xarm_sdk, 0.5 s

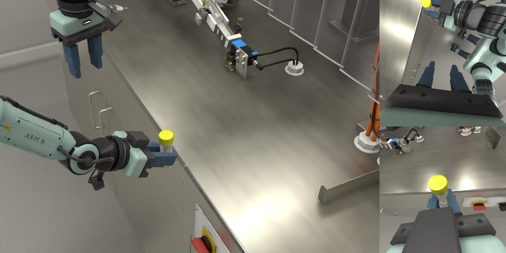R 406 -62 56, 86 12 -50, 13 -99 0, 23. L 291 61 245, 0 0 -100, -96 -27 0, 39. Camera 83 -758 825, 36 65 -67, 89 -46 2
right.set_servo_cartesian([406.0, -61.9, 56.2, -179.7, -59.9, 7.3])
right.set_gripper_position(211)
left.set_servo_cartesian([290.8, 61.1, 245.0, 179.8, 0.1, -74.6])
left.set_gripper_position(355)

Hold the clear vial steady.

right.set_servo_cartesian([388.0, -42.5, 56.6, -179.8, -60.0, 7.4])
right.set_gripper_position(0)
left.set_servo_cartesian([314.7, 35.9, 229.2, 179.9, 0.1, -70.1])
